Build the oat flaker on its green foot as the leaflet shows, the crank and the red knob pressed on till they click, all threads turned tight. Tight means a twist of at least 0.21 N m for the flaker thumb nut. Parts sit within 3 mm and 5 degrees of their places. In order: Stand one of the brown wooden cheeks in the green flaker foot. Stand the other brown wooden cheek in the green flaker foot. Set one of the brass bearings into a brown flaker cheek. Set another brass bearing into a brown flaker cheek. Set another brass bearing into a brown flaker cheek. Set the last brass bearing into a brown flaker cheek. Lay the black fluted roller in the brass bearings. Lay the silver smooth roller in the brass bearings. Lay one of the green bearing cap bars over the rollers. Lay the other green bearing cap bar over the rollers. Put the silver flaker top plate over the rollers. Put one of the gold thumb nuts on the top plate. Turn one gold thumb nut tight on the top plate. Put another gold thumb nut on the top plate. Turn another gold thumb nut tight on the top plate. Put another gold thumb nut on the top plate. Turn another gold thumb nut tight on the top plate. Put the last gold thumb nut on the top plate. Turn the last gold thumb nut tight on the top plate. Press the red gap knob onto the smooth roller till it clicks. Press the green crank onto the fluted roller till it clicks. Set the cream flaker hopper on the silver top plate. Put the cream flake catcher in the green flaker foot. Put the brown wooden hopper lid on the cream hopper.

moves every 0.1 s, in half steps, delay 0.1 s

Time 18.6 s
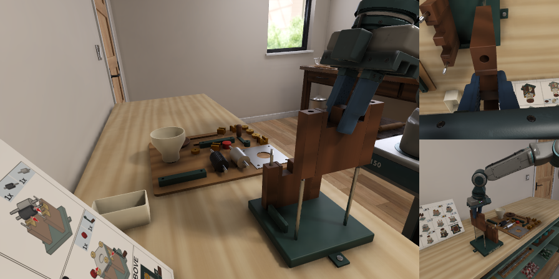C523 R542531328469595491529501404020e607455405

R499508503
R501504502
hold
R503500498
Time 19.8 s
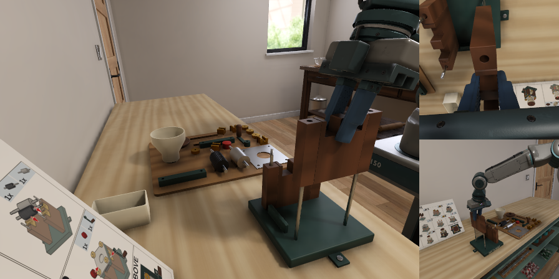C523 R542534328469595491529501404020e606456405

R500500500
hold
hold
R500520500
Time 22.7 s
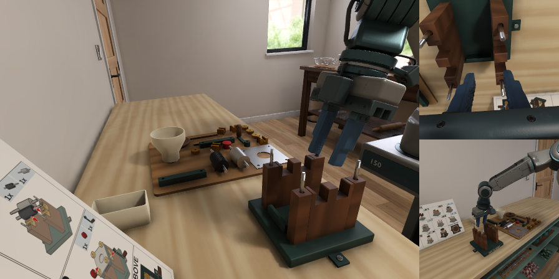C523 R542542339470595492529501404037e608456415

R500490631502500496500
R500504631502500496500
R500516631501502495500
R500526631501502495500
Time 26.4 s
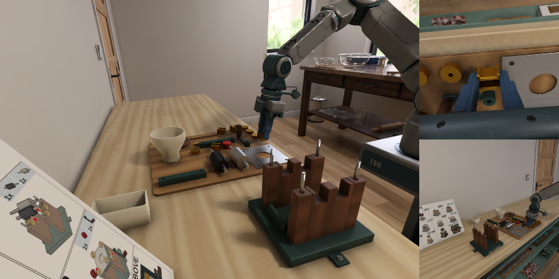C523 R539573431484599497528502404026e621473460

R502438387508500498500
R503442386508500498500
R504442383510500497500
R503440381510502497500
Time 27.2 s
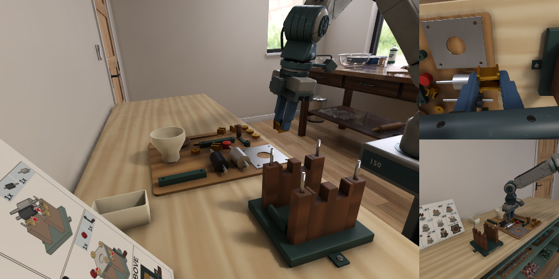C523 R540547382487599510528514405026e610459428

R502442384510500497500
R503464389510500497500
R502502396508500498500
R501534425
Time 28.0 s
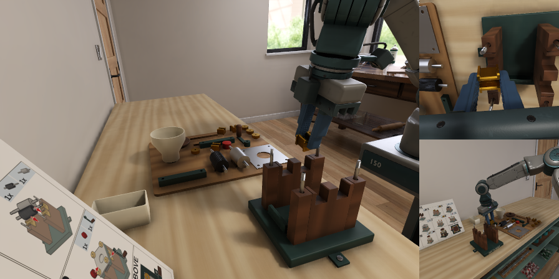C523 R541546351490598519528521406026e595464411

hold
R503514501
R504530502
R501530502
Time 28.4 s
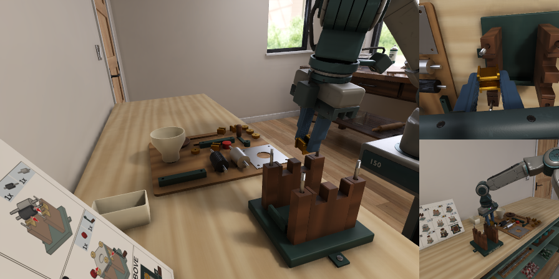C523 R542548351490598519528521406026e594465411

R501518502
R499508503
R498502504
R496500505
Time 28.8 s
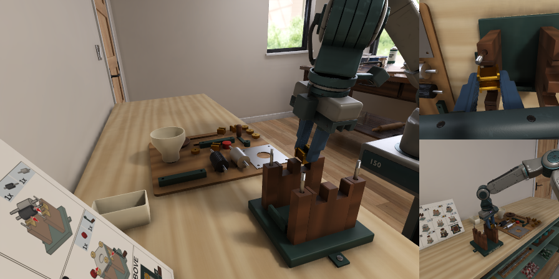C523 R542552351490598519528521406026e593466411

R496500505
R498500504497500502500
R498502501490500503500
R499506503484500505500
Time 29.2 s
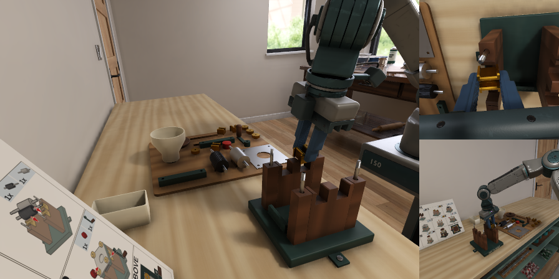C523 R541552352489598517528519406026e593465413

R499510503478498506500
R501514502475498506500
R501518502478500506500
R500520500484500505500
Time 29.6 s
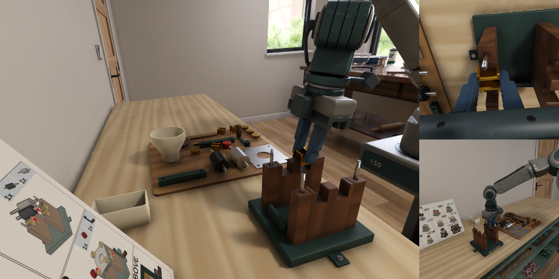C523 R541555352485599501528506404026e597465420

R502520499492500502500
hold
R500504500
hold
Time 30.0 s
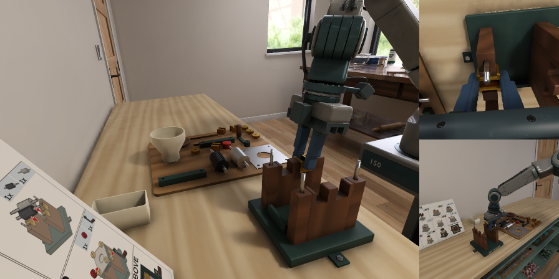C523 R541558352484599496528501404026e597465422

hold
R500500500500500500516
hold
hold
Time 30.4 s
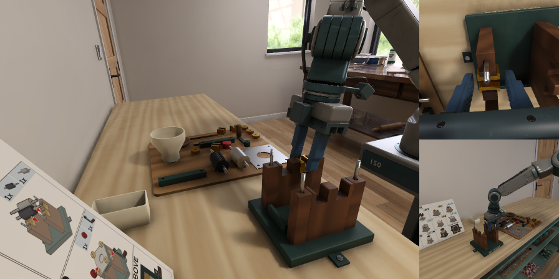C523 R541558352484599496528501404042e597465422

hold
R500488500
R500468500
R499448510
R495434526
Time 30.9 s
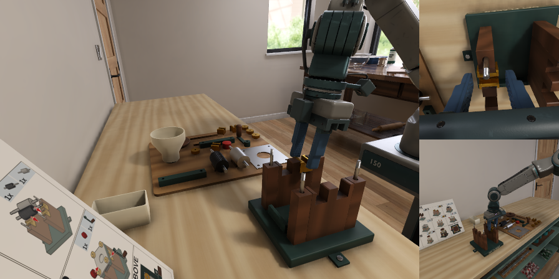C523 R541554352484599496528501404042e599463423

R489448558501498497500
R480484594501498495500
R475514620501498495500
R473522629501496495500
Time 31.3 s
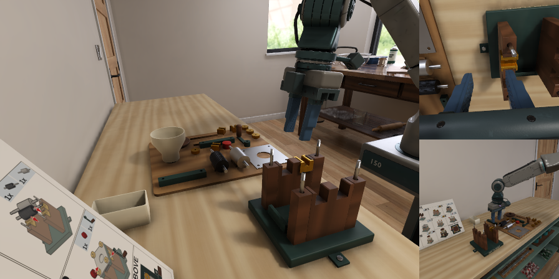C523 R538547367486599497529501404042e605464433

R474522628502496496500
R473524626504496495500
R473524626504498495500
R473522626502498496500
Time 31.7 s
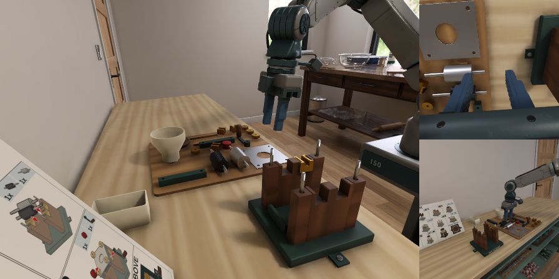C523 R532551394490599498532501405042e608469446

R474522628502496496500
R474522628501496495500
R473522626501498495500
R473522626504498495500
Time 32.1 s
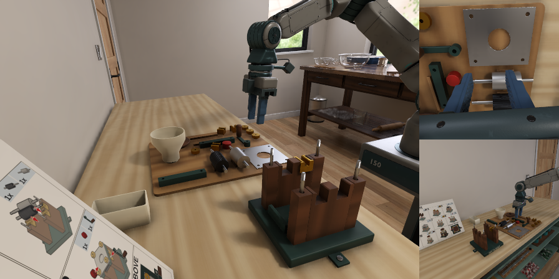C523 R527556421494600498534500406042e609477457

R473522626504498495500
R473522626502496496500
R475522625502496496500
R476522619502498496500
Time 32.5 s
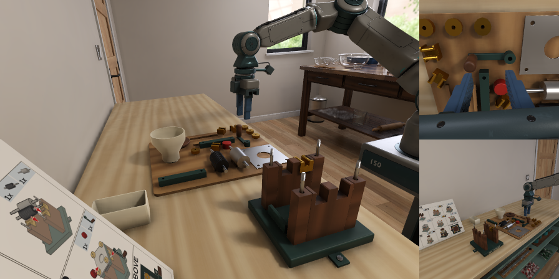C523 R521561447498600499537500407042e608487465

R478518600502498496500
R484512570
R490506541
R496502516
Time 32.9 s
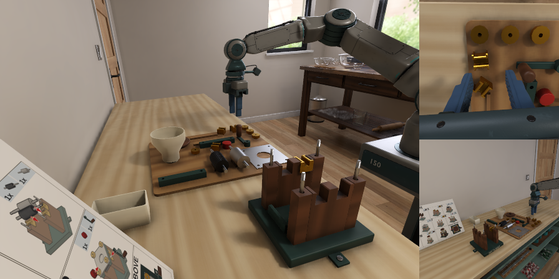C523 R517564466500600500538500407042e605494468

hold
hold
hold
hold
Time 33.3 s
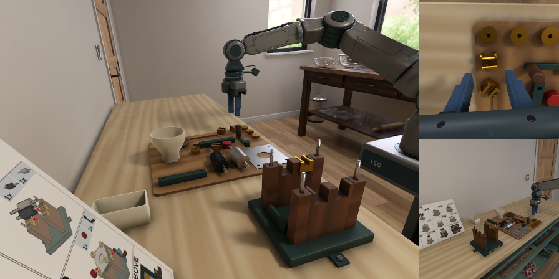C523 R517564467500600501538501407042e605494468

R500524500
R500550500
R500568500
R499568498502498499500
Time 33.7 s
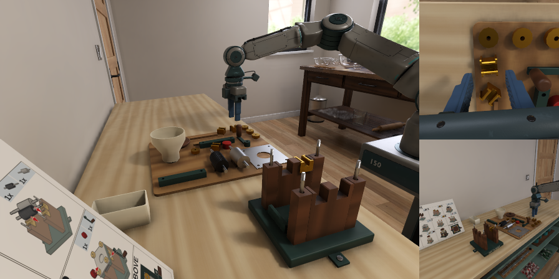C523 R516573467500600501538501407042e604497470

R501554497
R502538499500500500500
R502518499
R500506500
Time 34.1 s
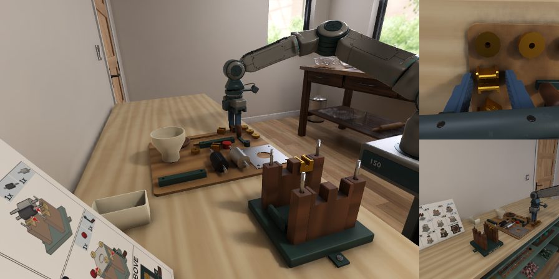C523 R517581467500600501538501408042e603501471

hold
hold
R501500502500500500473
hold
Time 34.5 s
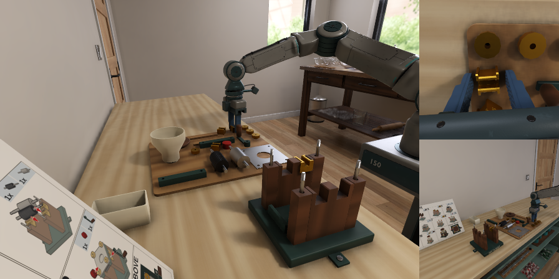C523 R517581467500600501538501408026e603501471

hold
hold
R500496500
R500480500
R499458498
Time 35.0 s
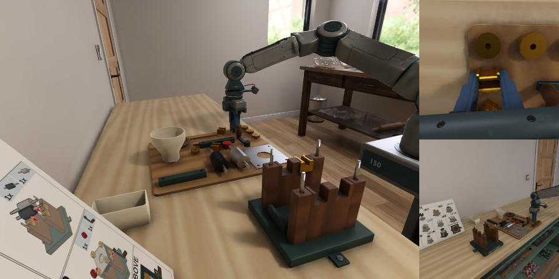C523 R517581467500600501538501408026e603501471

R501444495
R502438485
R506440448501500502500
R510446408505502504500
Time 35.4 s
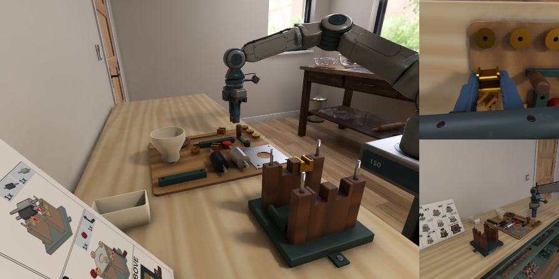C523 R517568463500600501538501407026e605494468

R514454384506502506500
R515460381505504504500
R515464381503504505500
R513464378503502505500
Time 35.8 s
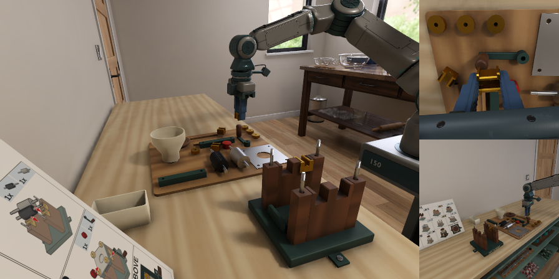C523 R520559438495600506535507407026e606482460

R515464379505502504500
R514464380505502504500
R514464380504502507500
R515464379504504507500
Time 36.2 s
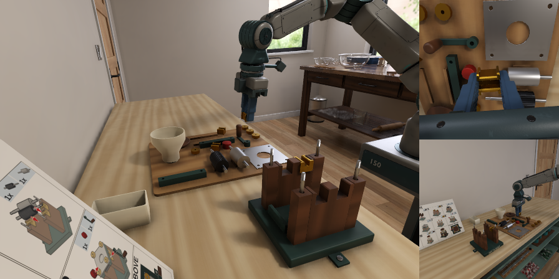C523 R523552413491599509534512407026e605473448

R515464379503504505500
R514466380505502504500
R514472380505502504500
R514478377503502505500
